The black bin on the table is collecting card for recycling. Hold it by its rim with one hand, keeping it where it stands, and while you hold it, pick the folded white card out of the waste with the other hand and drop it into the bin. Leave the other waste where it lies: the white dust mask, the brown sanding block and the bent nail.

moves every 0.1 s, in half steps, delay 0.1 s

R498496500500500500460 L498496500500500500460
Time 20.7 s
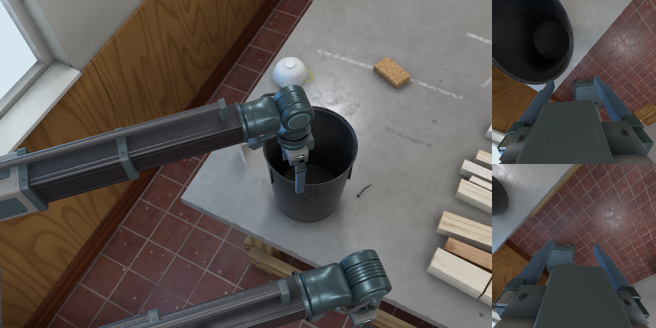C559 R531755314500600500528500404080e506691306 L507755396500600500527500404080e483691388

R506496513503500494460 L497496510500500498460
R518494531504502484460 L492496527501500492460
R531492553508504475500 L487496547500500488500
R540486572512506469464 L483494560500500484462
R543480583515506466500 L480492568502498484500
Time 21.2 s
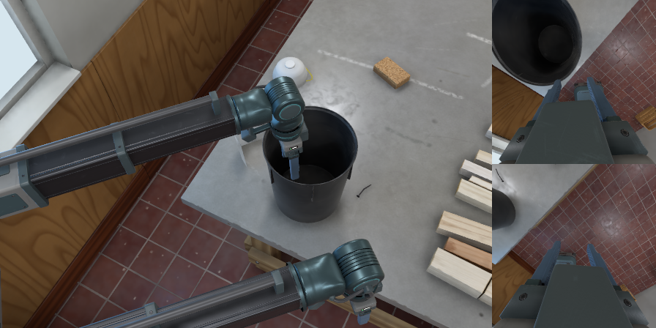C559 R537754324516599505525501403039e503691312 L506754405508600500527498404037e477691396

R542474585517504464500 L480492570504498484500
R536468584517504464500 L478490568505500482500
R534462586519504466500 L476488567505500482500
R530456587521504467500 L474488567507498483500
R526452587523504467500 L474488567506498485500
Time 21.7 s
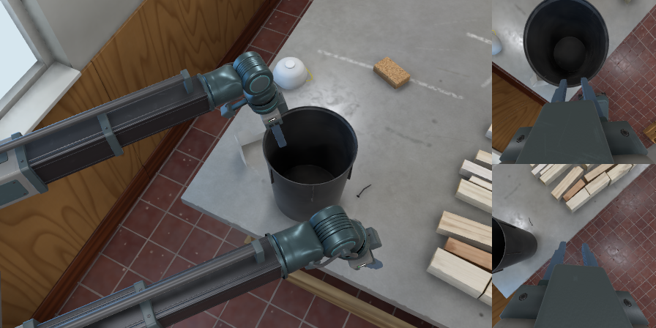C559 R548746348546587519523510403032e496691325 L500753424523597505528498404028e463691409

R518448585525502467500 L472488565506498485500
R514442585527502469500 L470486564508498485500
R508438582527502469500 L469484564510498485500
R504436581526500471500 L467482562510498485500
R498432581528500472500 L465482562510496485500
